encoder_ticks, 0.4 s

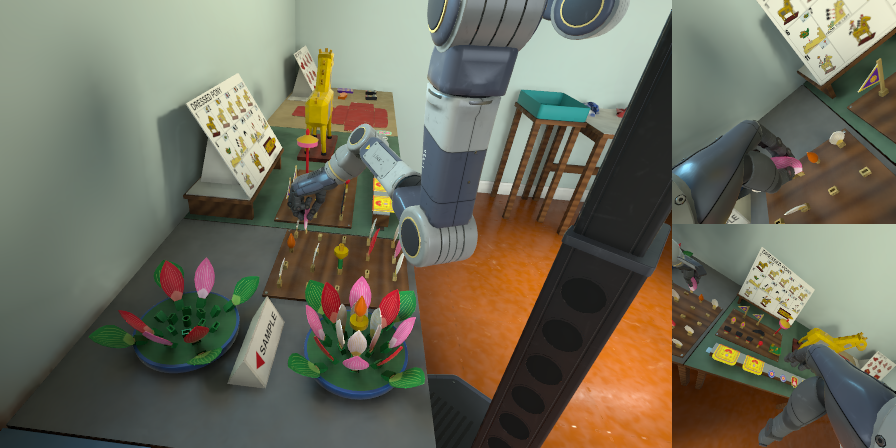R joints 0 105 98 110 -74 -103 -133, 362 -401 401, 0 0 -100, 91 42 0, 96, tips 15 -12 123, 21 106 124, 4 106 125, -13 107 122, -28 104 102. L joints -42 3 13 88 -41 -75 71, 455 128 132, 8 6 -99, -80 -60 -10, 1, tips 15 -37 125, 24 -52 126, 7 -54 125, -10 -41 63, -21 -39 56. Torso joints 707. Base. Camera -132 666 604, 57 -63 -53, -72 -69 5
2046,3241,3169,3302,1205,879,538,96,15,-12,123,21,106,124,4,106,125,-13,107,122,-28,104,102,1565,2086,2195,3054,1584,1191,2859,1,15,-37,125,24,-52,126,7,-54,125,-10,-41,63,-21,-39,56,707,0,0,2048

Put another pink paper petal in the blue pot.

2046,3241,3169,3302,1205,880,538,96,15,-12,123,21,106,124,4,106,125,-13,107,122,-28,104,102,1733,2095,2324,3138,1771,1234,2514,0,16,-41,124,24,-51,126,7,-53,125,-10,-41,62,-21,-39,57,707,0,0,2048
